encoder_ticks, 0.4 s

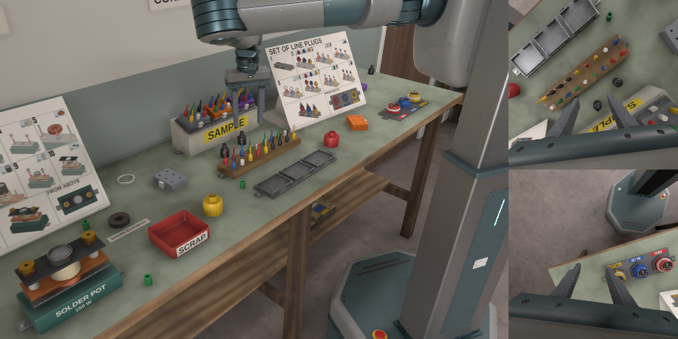R joints 101 67 -121 127 -99 71 -119, 450 -361 139, 0 0 -100, 0 100 0, 60. L joints 86 95 -110 127 75 -71 32, 345 514 104, 0 0 -100, 5 100 0, 66. Torso joints 776. Base. Camera -795 899 651, 81 -29 -52, -33 -94 0
3201,2806,669,3494,919,2854,692,60,3028,3127,798,3496,2905,1244,2414,66,776,0,0,2048

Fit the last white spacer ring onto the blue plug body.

3200,2805,669,3493,919,2853,693,60,3076,3215,779,3322,2974,1250,2156,66,777,0,0,2048
